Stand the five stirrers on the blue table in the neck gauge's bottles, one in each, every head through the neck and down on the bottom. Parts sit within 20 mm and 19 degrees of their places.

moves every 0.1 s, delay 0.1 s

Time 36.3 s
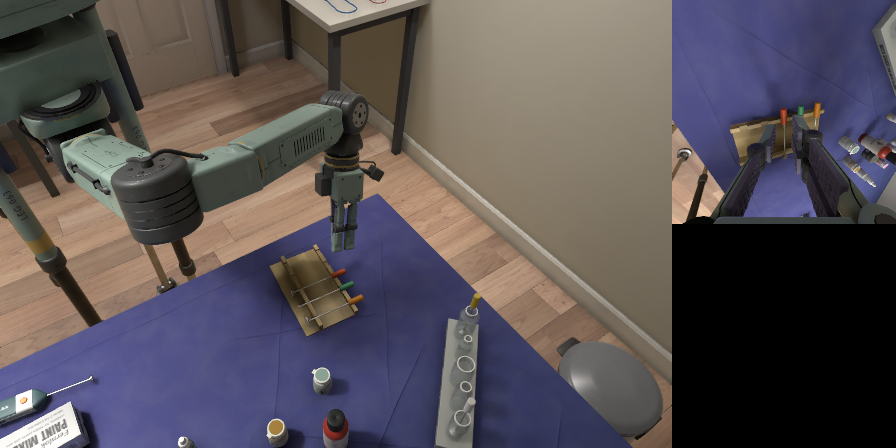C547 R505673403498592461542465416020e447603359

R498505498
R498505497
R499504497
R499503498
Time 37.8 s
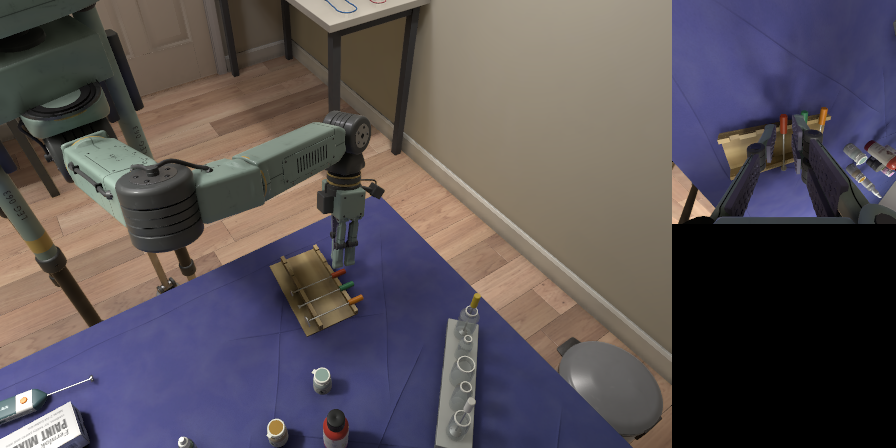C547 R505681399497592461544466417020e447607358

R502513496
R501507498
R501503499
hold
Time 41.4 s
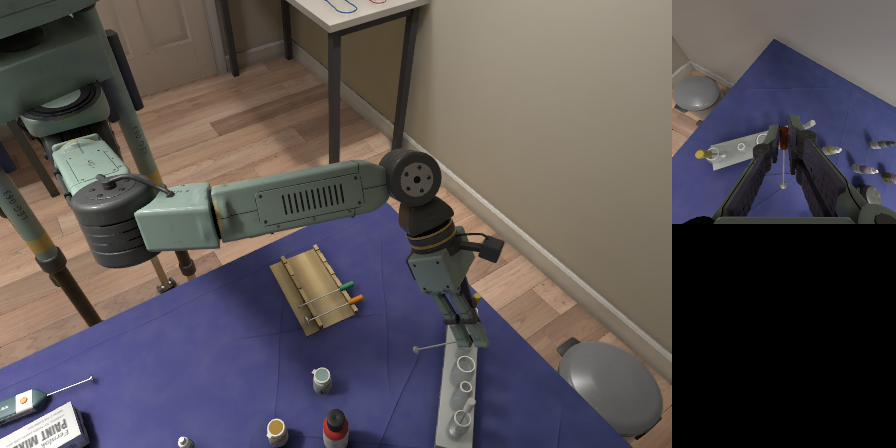C547 R554645335544577454447480417010e437605351

R523486463501512485500
R520490468501512486500
R516494475501510487500
R511499484500508490500
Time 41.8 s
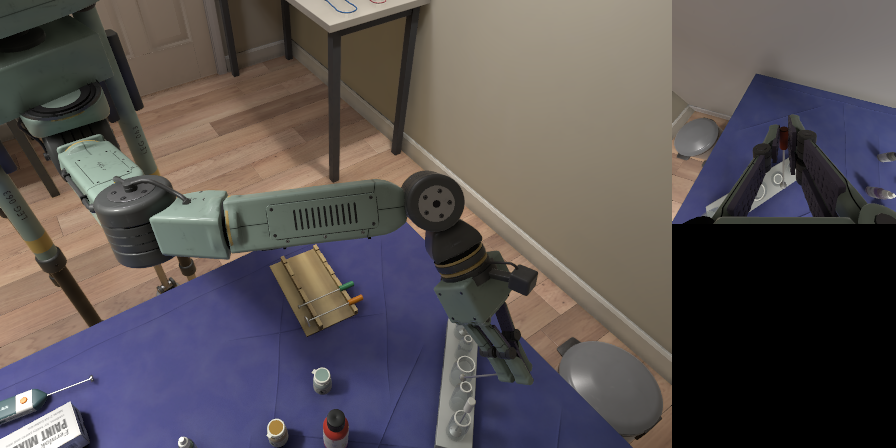C547 R562640322549570448433492426010e442607354

R506502491500505494500
R503504497500502497500
R502505499
R501505500
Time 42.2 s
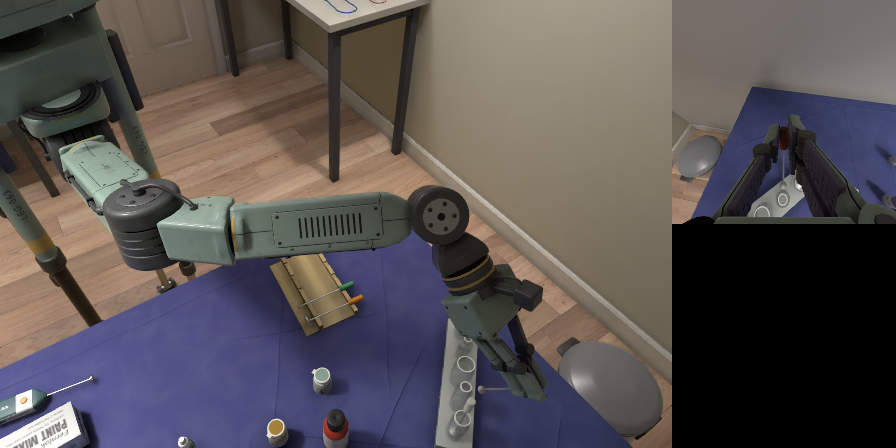C547 R565640317552565444427500432010e444610354

R500504500
R500503501
hold
hold
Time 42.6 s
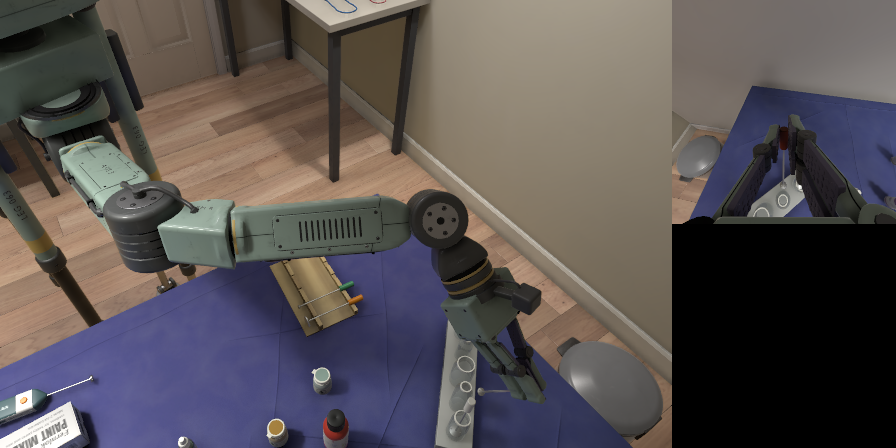C547 R566642317552565444427500432010e444610354

R500500500
R499500500
R497500502
R495501505
R493502508
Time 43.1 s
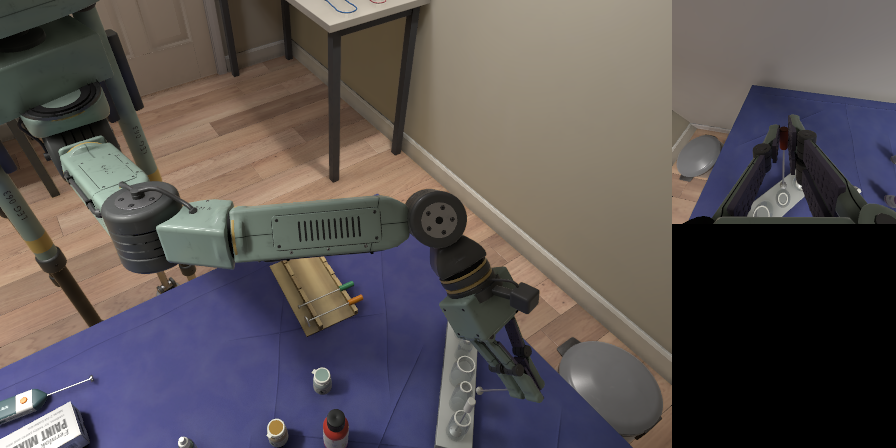C547 R565642317552565444427500432010e443610353

R492505509
R493506508
R496508505
R498508502
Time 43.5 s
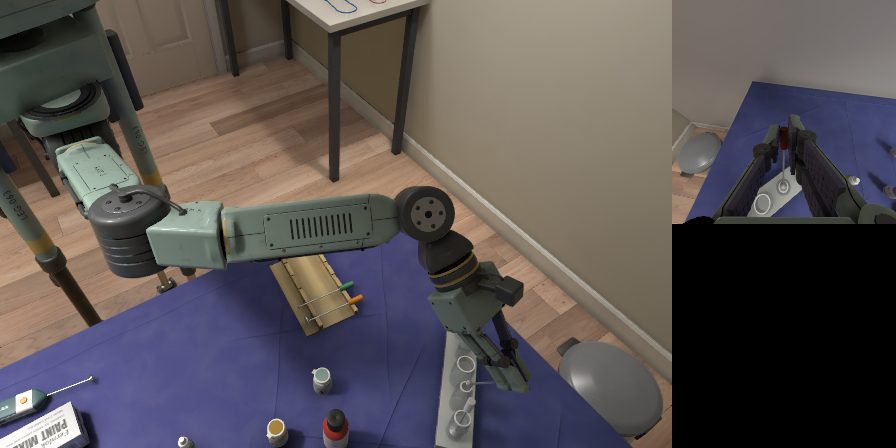C547 R562644321552565444427500432010e440610351

R500508500
R500507500
R500507501
R500506501
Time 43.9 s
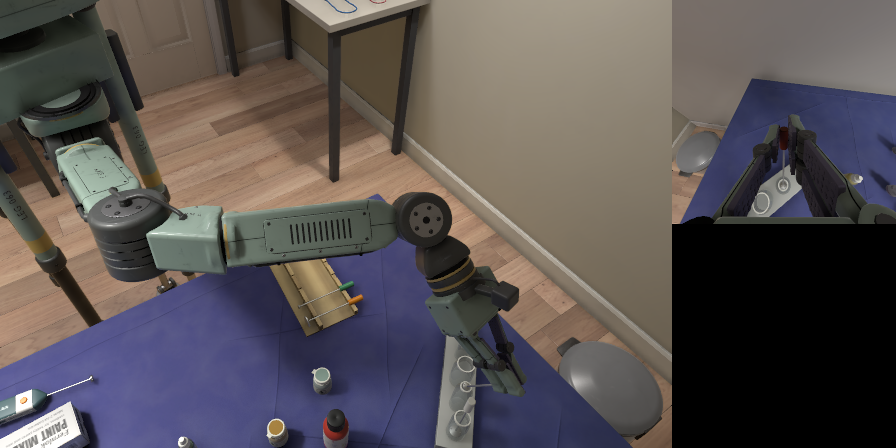C547 R562647321552565444427499432010e440611351

R500504500
hold
hold
hold
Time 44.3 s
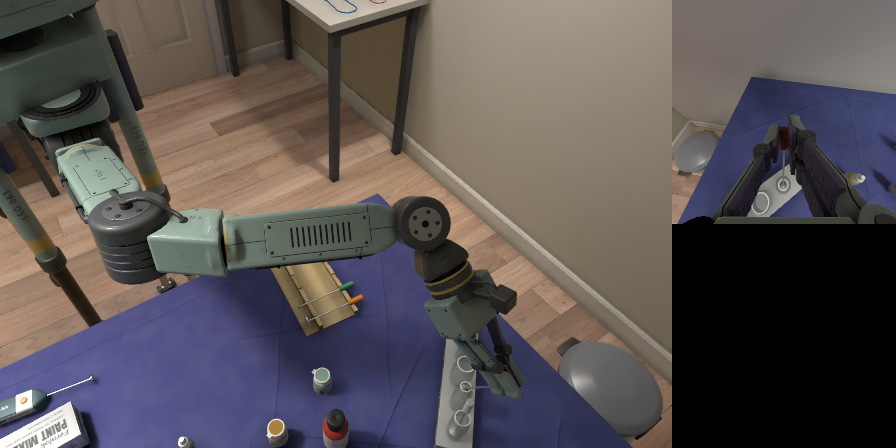C547 R562648321552565444427499432010e440612350

hold
hold
hold
R497498503496501496500
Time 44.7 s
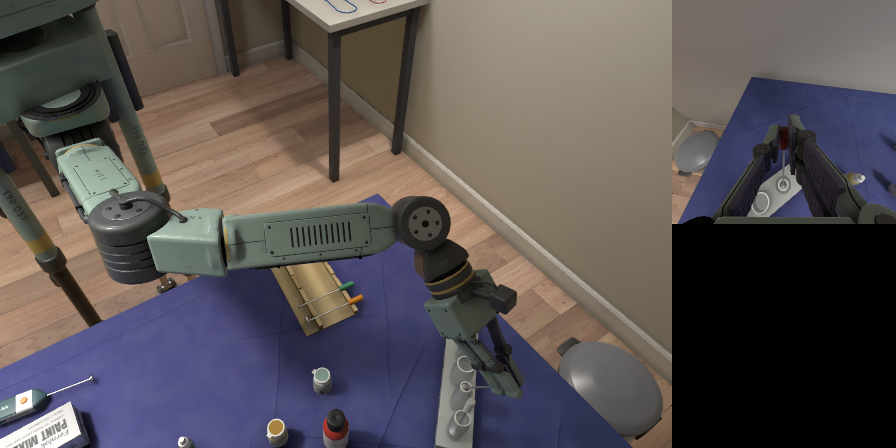C547 R562648321552565444427499432010e440612350

R494497507492501492500
R490499511488500489500
R488502513486500488500
R486506515485500487500
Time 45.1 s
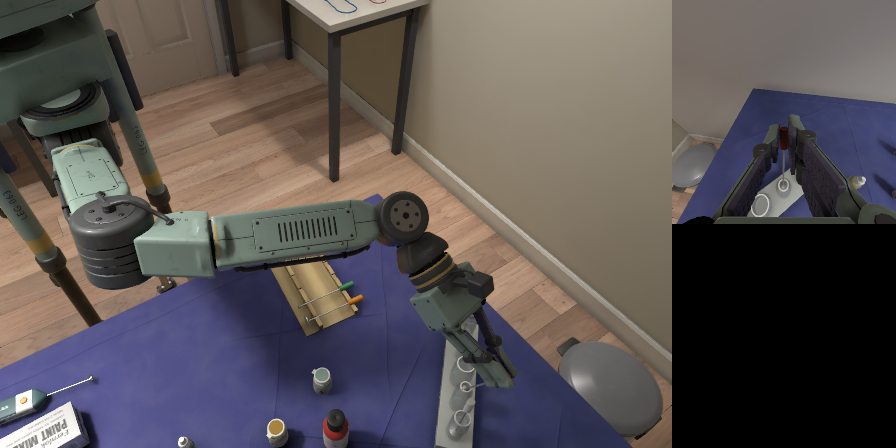C547 R559647323557554438426500432010e435611348

R486510515485500487500
R488517514487500487500
R491522511489500489500
R495524507493500494500e503514499
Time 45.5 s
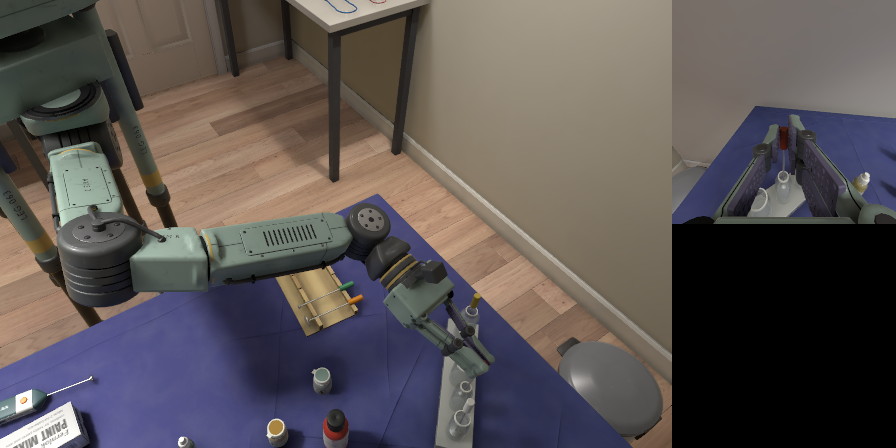C547 R553653330565527429427500432010e430615344

R498523503e506501503
R500516500e507494505
R500511499501500500510e504495503
Re502496502
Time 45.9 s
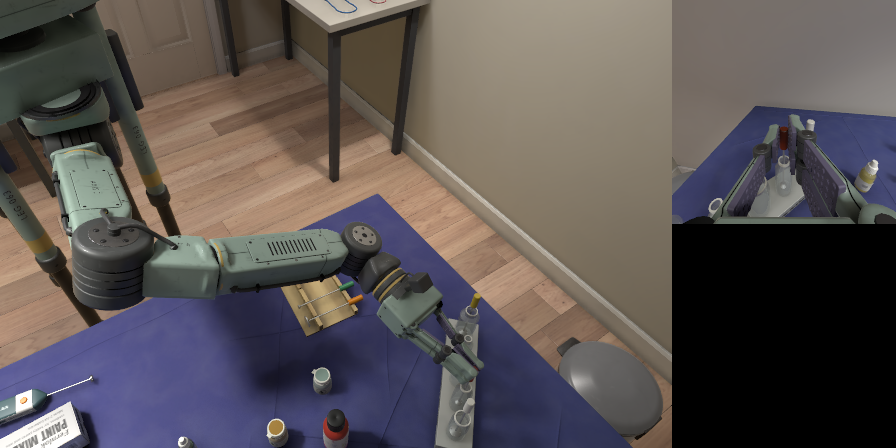C547 R552661331566521428427500432010e432617344

R500502500
hold
hold
hold
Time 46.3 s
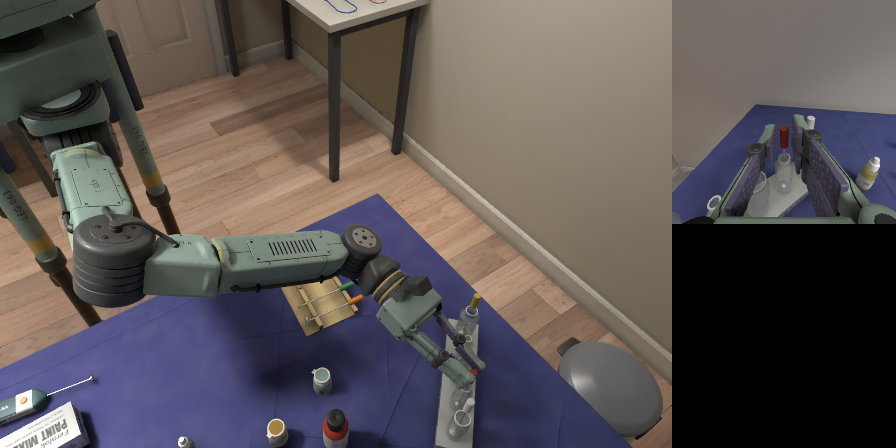C547 R552662331566521428427500432020e433617345

hold
R495494506500499502500
R491489512500498505500
R488488517500495511500
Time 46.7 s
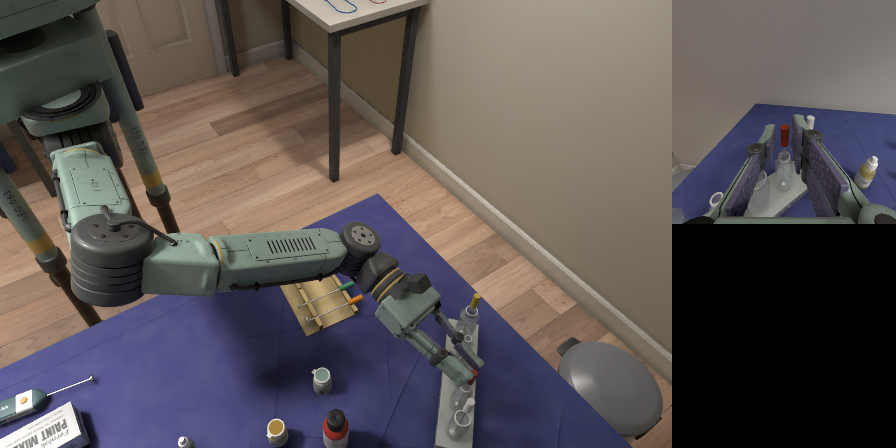C547 R551660333567522429427499431020e432616345

R487494519500494516500
R486499521500493519500
R485501525500492519500
R483502526500492519500e491484501
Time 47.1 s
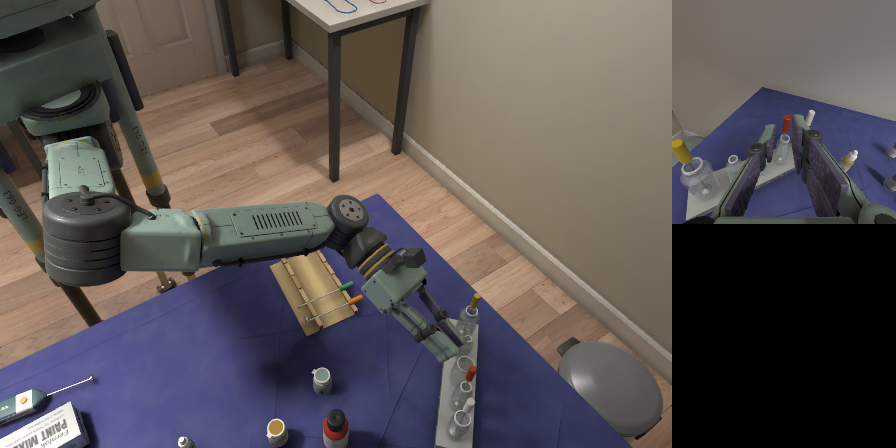C547 R546658341566537435436483425020e428606345

R482504528501492519500e492498497
R482504530501492520500e494503496
R481506531501492520500e497505497
R480505532500492519500e501504499
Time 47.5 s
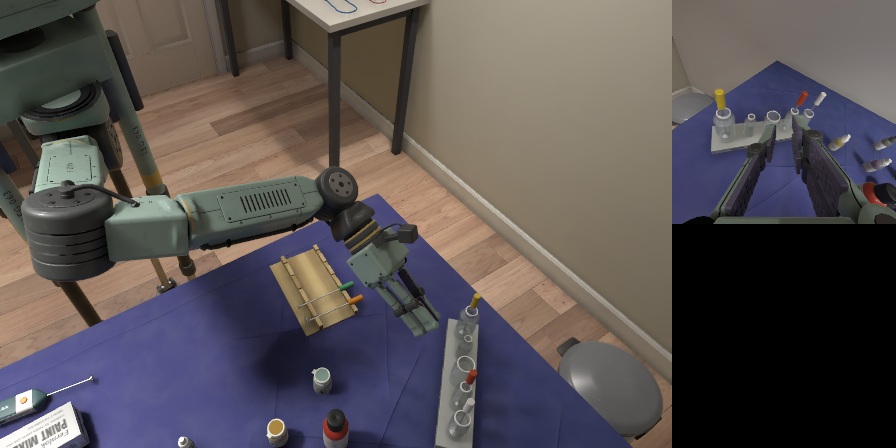C547 R538660352561554442451468419020e425603345

R479507534500492519500e504508499
R480507534501492519500e507509500
R480508534501492519500e510503504
R480508533500493519500
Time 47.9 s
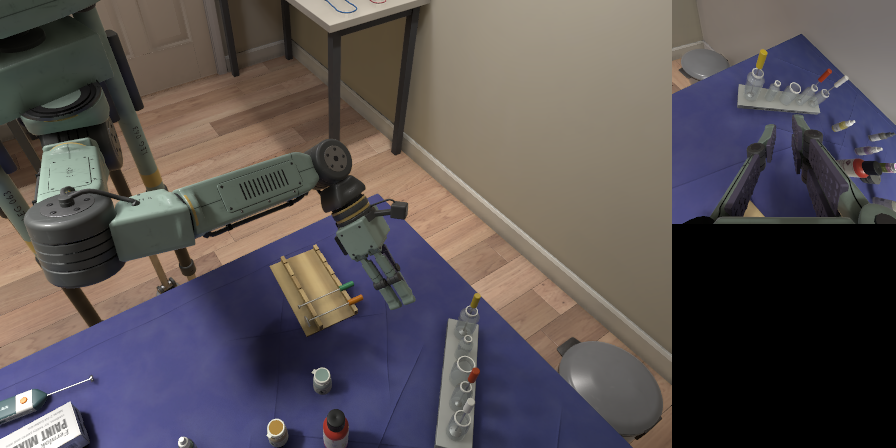C547 R530662366551569449471458414020e426605344

R480508533500493519500
R481508532501492519500
R481508531501492520500
R482508529500492520500
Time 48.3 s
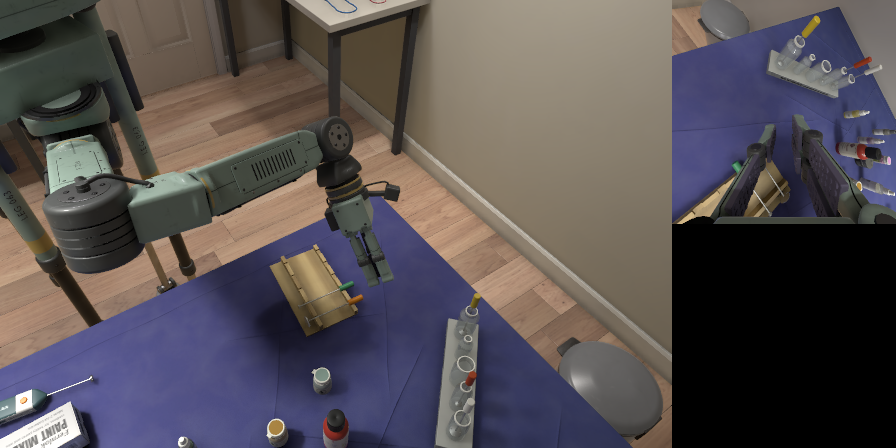C547 R522665378538580453490453412020e431603348

R483508527500492520500
R485509523500493519500
R486508521501493519500
R488508519501492519500
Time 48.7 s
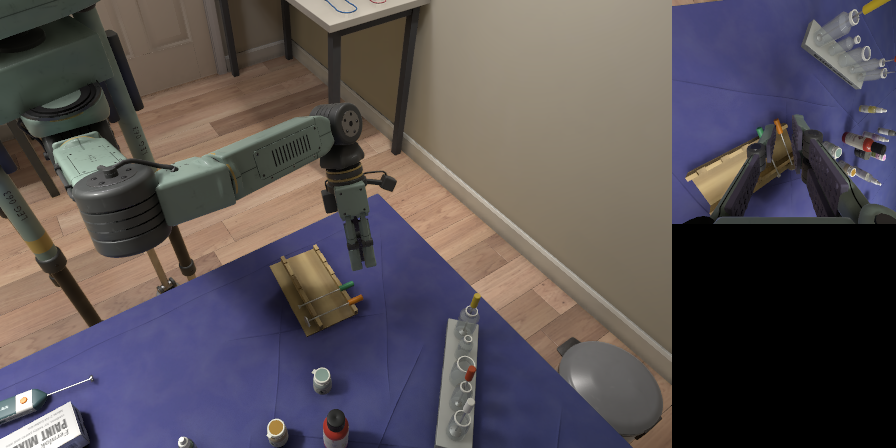C547 R515668388520588456513453412020e438602353

R491507515501492519500
R493507510500493518500e517500514
R495507506500494516500e514499513
R496505502500495512500
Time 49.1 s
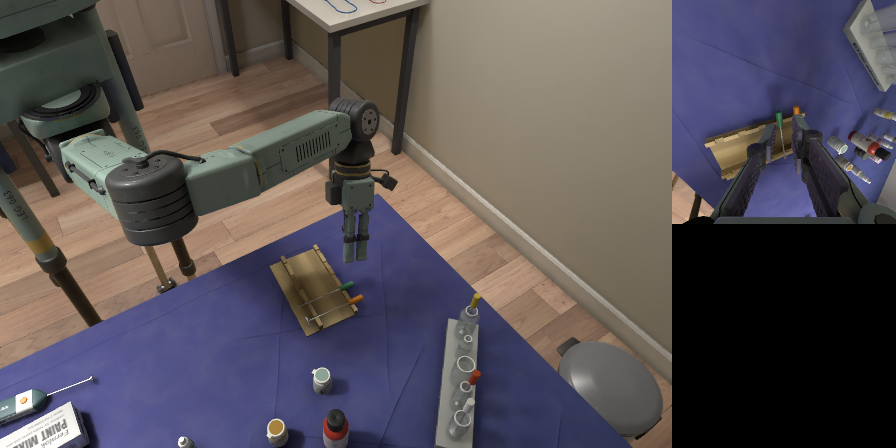C547 R511672395499591458536461415020e446603358

R498505500500497507500
R498504498500498504500
R498504497500499502500
R498504497
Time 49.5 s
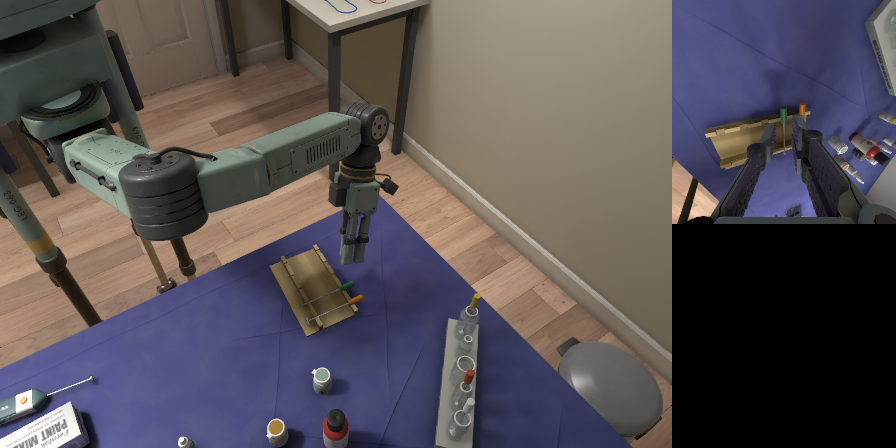C547 R510674395492590458543465417020e449603361

R499504497500500501500
R499504498
R499503498
R499502499
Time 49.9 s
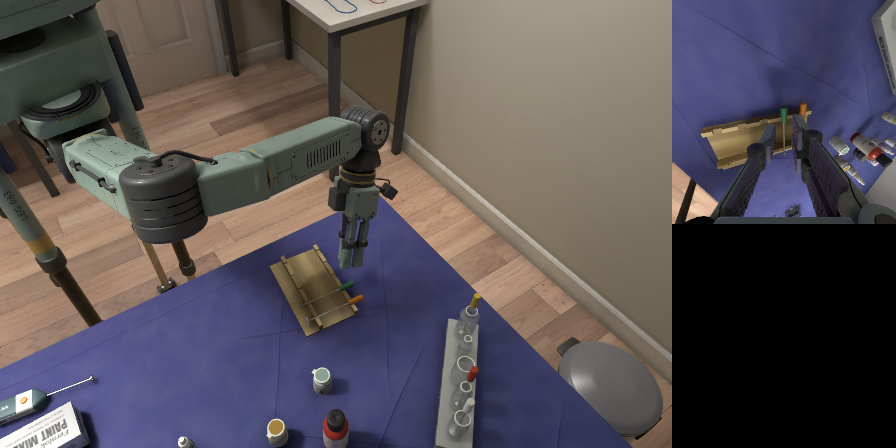C547 R509675394491590458544466417020e448604360

hold
hold
hold
hold
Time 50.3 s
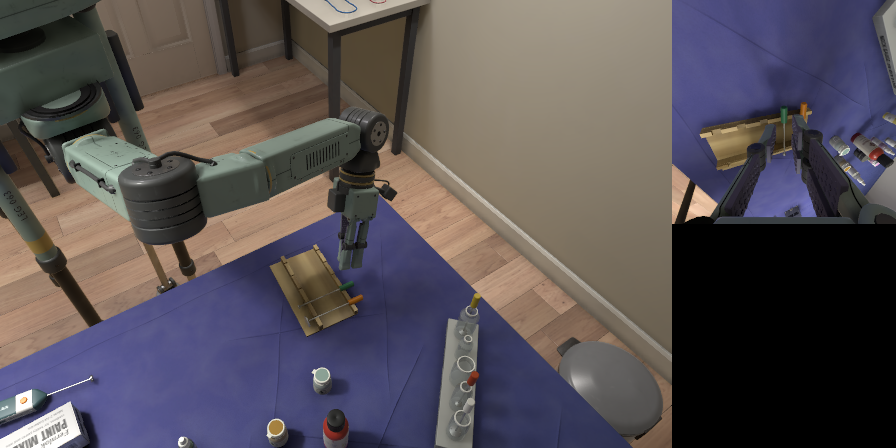C547 R509676394491590458544466417020e448604360

hold
hold
hold
hold
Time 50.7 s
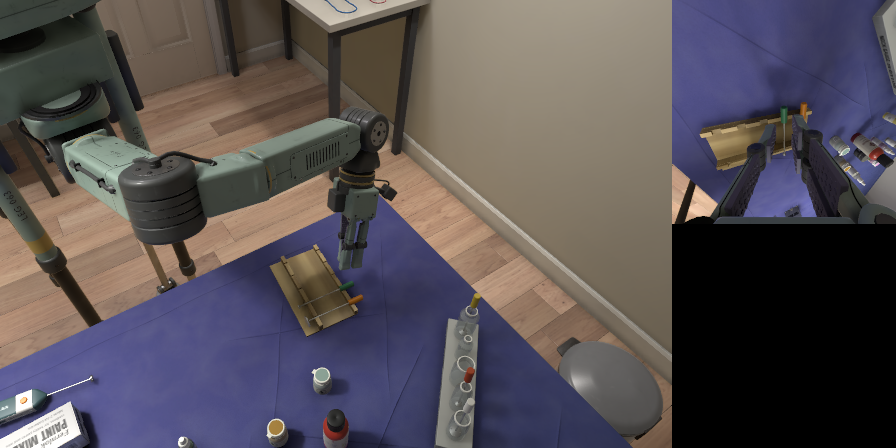C547 R509676394491590458544466417020e448604360

hold
hold
hold
hold
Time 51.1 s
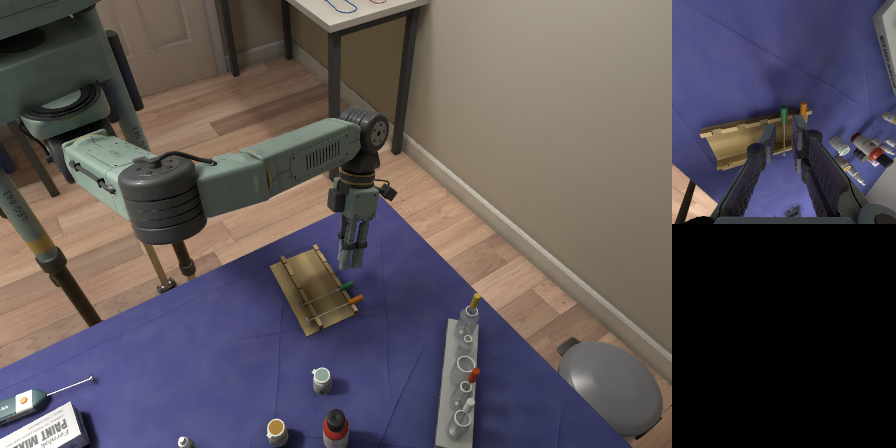C547 R509676394491590458544466417020e448604360

R501506498500499500500
R501512496
R502519493500499500500
R503523492500499500500
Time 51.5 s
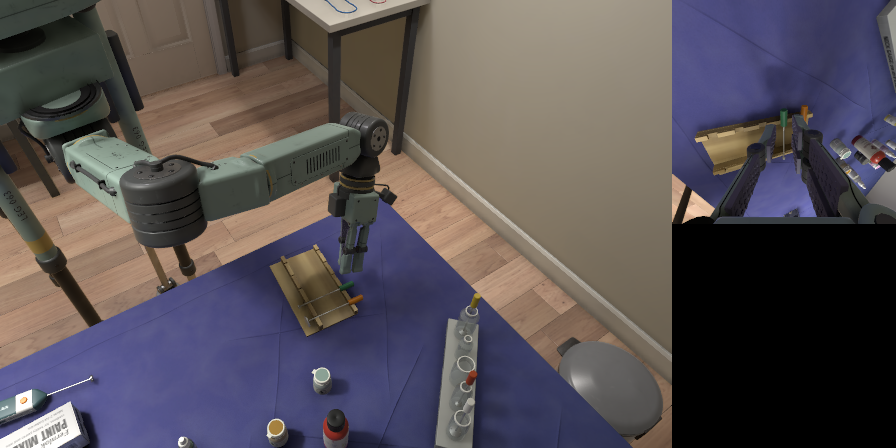C547 R509679393491590458544466417020e448606360

R504524492
R503519494
R502513496
R501507498
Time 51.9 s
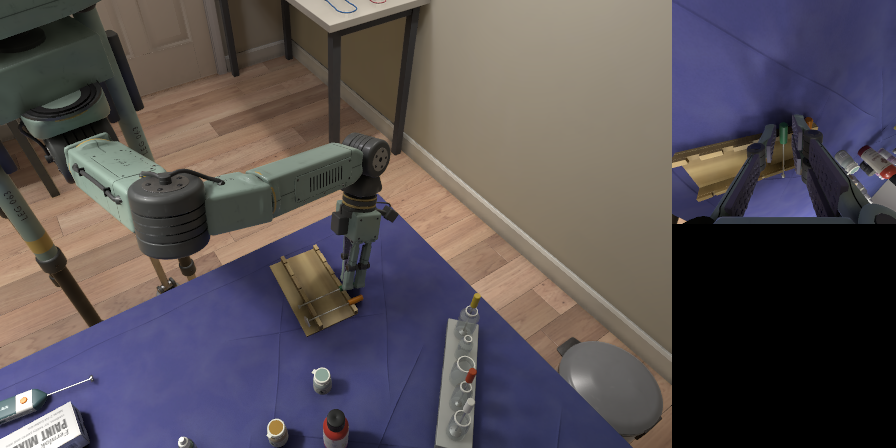C547 R511687390491590458545466418020e449610359

R501503499
hold
hold
R500500500500499500480
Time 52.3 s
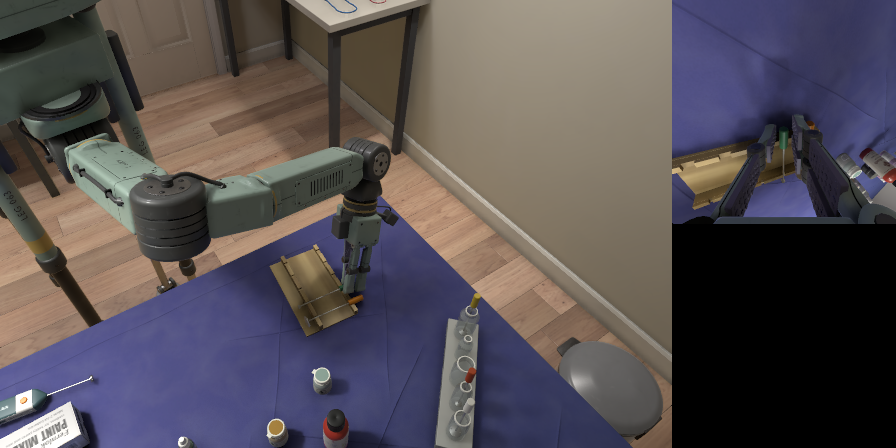C547 R511689389492590458545466418020e449611359

hold
R500500500500500500500
hold
hold
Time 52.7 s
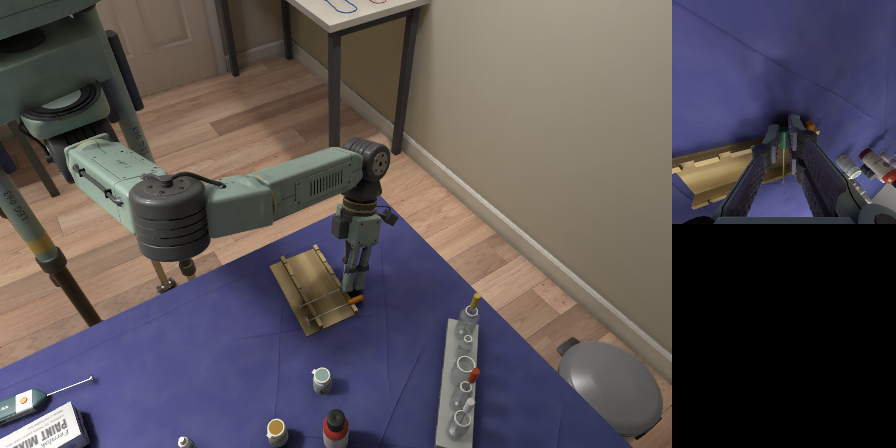C547 R511689389492590458546466418011e449611358

hold
hold
hold
hold
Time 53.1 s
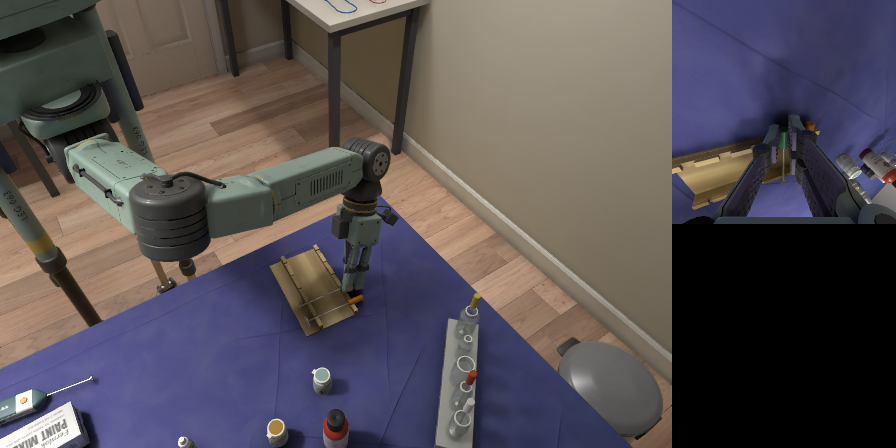C547 R511689390492590458545466418010e449611359

hold
hold
hold
hold
